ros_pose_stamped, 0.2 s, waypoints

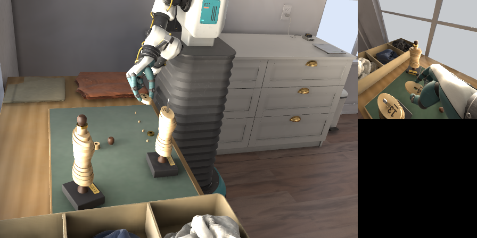R 545 -406 284, 48 15 -86, 30 -95 0, 18, tips 15 23 124, 17 67 126, 6 45 63, -10 43 56, -22 42 51. Base. Camera 1642 -700 822, -82 32 -47, 30 95 11
pose: {position: {x: 0.5452, y: -0.4056, z: 0.2838}, orientation: {x: -0.954, y: -0.145, z: -0.259, w: 0.041}}
gripper: {position: 0.0180}
thumb: {thumb_x: 0.0146, thumb_y: 0.0228, thumb_z: 0.1241}
index: {index_x: 0.0168, index_y: 0.0669, index_z: 0.1256}
middle: {middle_x: 0.0062, middle_y: 0.0446, middle_z: 0.0628}
ring: {ring_x: -0.0101, ring_y: 0.0434, ring_z: 0.0558}
little: {little_x: -0.0218, little_y: 0.0415, little_z: 0.0508}
base: {forward: 0.0000, left: 0.0000, turn_left: 0.000}

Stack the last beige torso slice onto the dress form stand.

pose: {position: {x: 0.5418, y: -0.3619, z: 0.3119}, orientation: {x: -0.961, y: -0.094, z: -0.258, w: 0.031}}
gripper: {position: 0.0026}
thumb: {thumb_x: 0.0178, thumb_y: 0.0487, thumb_z: 0.1163}
index: {index_x: 0.0192, index_y: 0.0409, index_z: 0.1164}
middle: {middle_x: 0.0062, middle_y: 0.0446, middle_z: 0.0627}
ring: {ring_x: -0.0102, ring_y: 0.0437, ring_z: 0.0556}
little: {little_x: -0.0211, little_y: 0.0407, little_z: 0.0515}
base: {forward: 0.0001, left: -0.0002, turn_left: 0.000}
